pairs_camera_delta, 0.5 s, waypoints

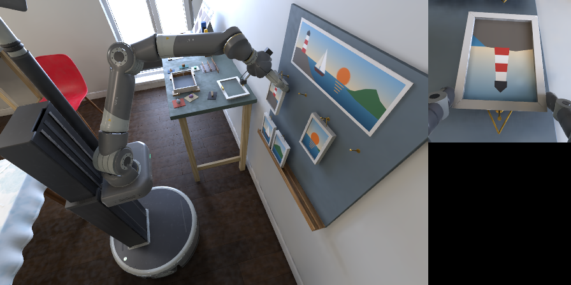R 279 -277 857, 76 28 59, -23 -73 65, 120, tips 0 -72 176, 30 124 157, 0 71 179, -30 124 157. Base. Camera 1631, -6 -65 -76

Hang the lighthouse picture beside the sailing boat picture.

position x=+18 y=+4 z=+12 rotation rx=+0.1 ry=+0.0 rz=-0.2 grip=-14 thumb thumb_x=+0 thumb_y=+10 thumb_z=+1 index index_x=+0 index_y=+0 index_z=+0 middle middle_x=+0 middle_y=-13 middle_z=+2 ring ring_x=+0 ring_y=+0 ring_z=+0 | base forward=+0 left=+0 turn_left=+0.0
